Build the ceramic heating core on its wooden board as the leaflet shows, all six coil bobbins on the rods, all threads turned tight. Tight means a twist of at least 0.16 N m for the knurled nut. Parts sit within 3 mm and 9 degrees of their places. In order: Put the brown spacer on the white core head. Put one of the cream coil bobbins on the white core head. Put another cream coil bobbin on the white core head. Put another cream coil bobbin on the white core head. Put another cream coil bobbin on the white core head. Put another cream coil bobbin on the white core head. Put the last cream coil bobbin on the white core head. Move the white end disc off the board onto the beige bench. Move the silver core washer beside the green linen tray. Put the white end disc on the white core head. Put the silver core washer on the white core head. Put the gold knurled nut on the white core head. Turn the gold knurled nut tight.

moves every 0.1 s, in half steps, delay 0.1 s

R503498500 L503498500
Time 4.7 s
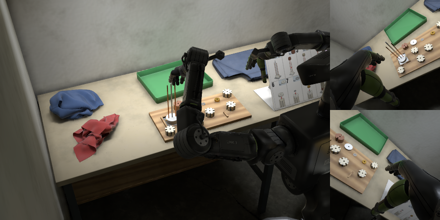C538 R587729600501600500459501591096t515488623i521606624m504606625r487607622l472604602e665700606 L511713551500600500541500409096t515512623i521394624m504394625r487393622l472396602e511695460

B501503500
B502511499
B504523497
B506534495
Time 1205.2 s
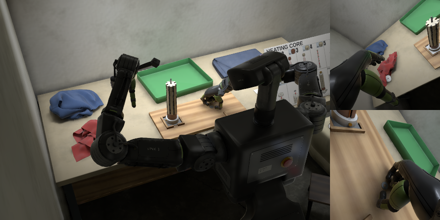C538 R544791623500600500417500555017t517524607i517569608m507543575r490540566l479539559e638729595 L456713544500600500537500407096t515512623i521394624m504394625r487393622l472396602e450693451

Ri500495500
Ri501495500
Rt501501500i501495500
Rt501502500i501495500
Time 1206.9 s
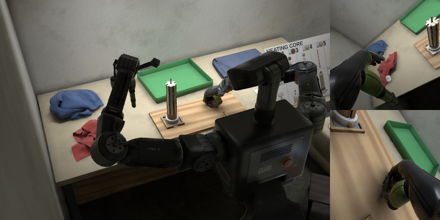C538 R544791623500600500417500555000t517541607i519552609m507543575r490540566l479539559e638729595 L456713543500600500537500407096t515512623i521394624m504394625r487393622l472396602e450693451

Rl500500497
R503496500
R503486500t500498501i499503500l501500500
R503472500t500491501i498512500m500500501r500500502l500500502
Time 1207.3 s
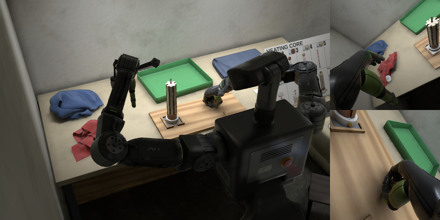C538 R544791623500600500417500555000t517540606i520551608m507543572r490540563l478539557e638728595 L456713544500600500537500407096t515512623i521394624m504394625r487393622l472396602e450693451

R501464498t500487500i498516500m500500502
R501462498t500488500i498516500l500500502
R503464500t500491501r500500501
R503468500t499495500
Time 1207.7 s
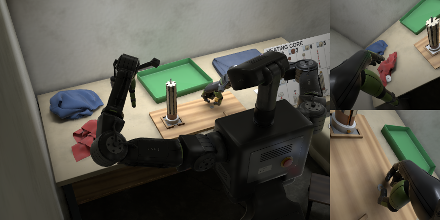C538 R544784623500600500417500555014t517527606i517568608m507543574r490540565l478539559e639725595 L456713543500600500537500407096t515512623i521394624m504394625r487393622l472396602e450693451

R503480500t500498500
hold
hold
R501498498
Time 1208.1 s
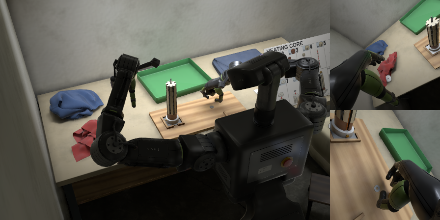C538 R544781623500600500417500555018t517524607i517570608m507543574r490540566l479539559e639724595 L456713544500600500537500407096t515512623i521394624m504394625r487393622l472396602e450693451

R502500497
R502514497e497500500
R502530497
R501538498
R501538498
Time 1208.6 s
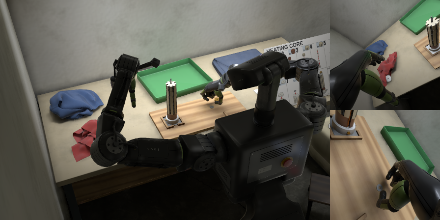C538 R544786622500600500417500555018t517524607i517570608m507543574r490540566l479539559e638726595 L456713543500600500537500407096t515512623i521394624m504394625r487393622l472396602e450693451

R503530500
R503518500
R504508498
hold
